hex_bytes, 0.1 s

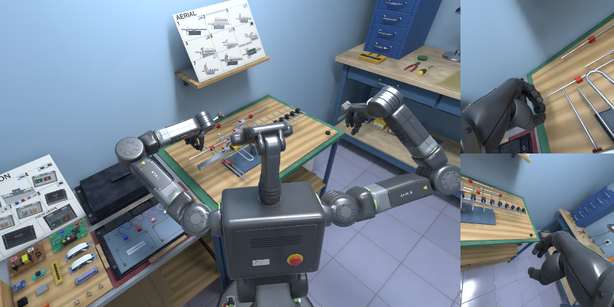R 425 614 818, 0 99 10, 4 -10 99, 28, tips 15 25 124, 24 68 125, 7 68 125, -10 40 66, -21 39 60. L -199 784 958, 0 100 0, 69 1 -72, 21, tips 15 -28 124, 24 -63 125, 7 -64 126, -10 -43 56, -22 -42 51. Base. Camera 1739, -4 66 75, 100 6 0

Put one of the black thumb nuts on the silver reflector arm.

7FB800801800800800B5E8008008008008008008008008008008008008008008007E38F979F8087F978CF0C800800800800800800800800800800800800800800800800800800
